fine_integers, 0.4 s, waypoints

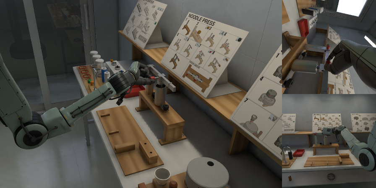R 690 243 263, 91 14 -39, -4 97 26, 5, tips 20 40 148, 21 72 150, 8 54 76, -14 52 67. Camera 280 -692 746, 32 81 -49, 94 -35 2
69026,24273,26301,1311,19828,2832,453,2028,3952,14828,2116,7199,15012,816,5431,7592,-1418,5176,6733

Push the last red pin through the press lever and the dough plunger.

70095,24328,26301,1312,19827,2839,0,2323,5924,14146,2441,5274,14348,813,5443,7599,-1419,5087,6728
